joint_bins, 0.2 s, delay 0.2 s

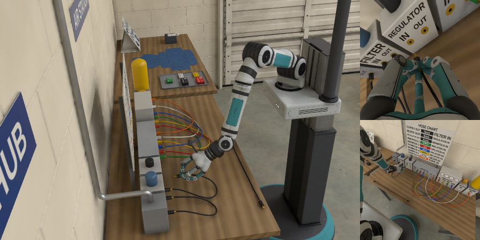R joints -38 58 98 -122 36 -26, 674 323 73, 80 -1 -60, -60 1 -80, 6, tips 0 -11 141, 10 -5 143, 9 6 142, -9 7 142, -11 -5 143. Torso joints 774. Base. Camera 805 1659 1118, -9 -87 -49, -99 13 -5

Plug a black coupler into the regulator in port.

129 130 125 128 127 127 29 128 128 128 128 128 128 128 128 128 128 128 128 128 128 128 128 128 128 128
